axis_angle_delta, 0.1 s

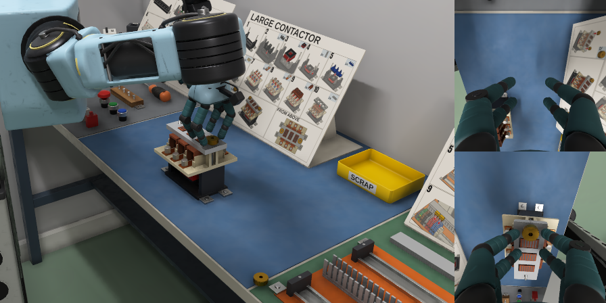R 356 -129 142, -3 7 -100, -92 -38 0, 32, tips 18 -24 131, 19 24 131, -19 23 131, -19 -22 131. L 413 132 161, 0 0 -100, 96 28 0, 45, tips 19 31 131, 19 -30 131, -19 -30 131, -19 30 131. Base. Camera 9 -1178 681, 31 83 -47, 94 -34 3

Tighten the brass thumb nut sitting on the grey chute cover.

right position: -0.9 -0.9 0.1; rotation: 0.00 0.00 1.00 41.0; gripper: 3.1; thumb: 0.0 0.0 0.0; index: 0.0 0.0 0.0; middle: 0.0 0.0 0.0; ring: 0.0 -0.1 0.0
left position: 0.0 0.0 0.0; gripper: 4.4; thumb: 0.0 0.0 0.0; index: 0.0 0.0 0.0; middle: 0.0 0.0 0.0; ring: 0.0 0.0 0.0
base: 0.0 0.0 0.0
